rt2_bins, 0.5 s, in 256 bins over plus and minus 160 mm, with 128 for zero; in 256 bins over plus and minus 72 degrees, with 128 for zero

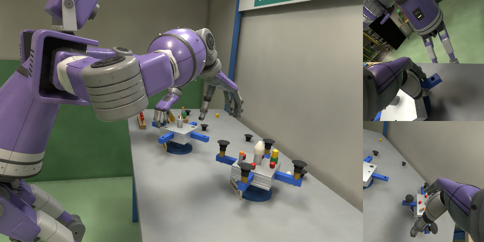R 433 -369 251, 0 0 -100, 100 0 0, 96, tips 15 -12 123, 21 106 124, 4 106 125, -13 107 122. L 469 23 88, 0 -1 -100, 91 41 -1, 15, tips 15 -30 124, 23 -60 125, 6 -61 125, -10 -42 56. Base. Camera -81 -939 468, 53 79 -31, 84 -54 6

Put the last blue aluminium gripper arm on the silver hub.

0 128 128 128 128 128 128 0 128 128 128 128 128 128 128 128 128 128 128 128 131 123 128 128 128 128 255 128 128 128 128 128 128 128 128 128 128 128 128 128 128 128
